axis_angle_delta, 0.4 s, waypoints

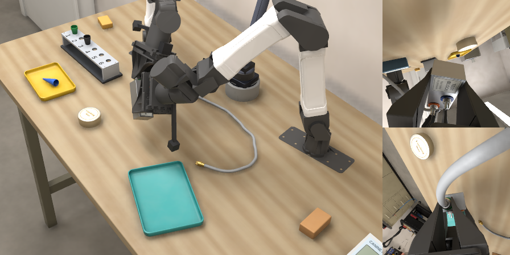R 291 -131 145, 49 6 -87, -86 23 -46, 16. L 333 -70 80, 1 -87 -50, 86 -24 44, 45. Camera 1099 814 1013, -56 -52 -65, -68 73 1

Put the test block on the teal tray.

right position: 0.1 -0.1 0.0; rotation: 0.51 0.61 -0.61 43.0; gripper: 1.4
left position: 0.0 0.0 0.0; rotation: 0.01 -0.83 -0.55 0.3; gripper: 3.5
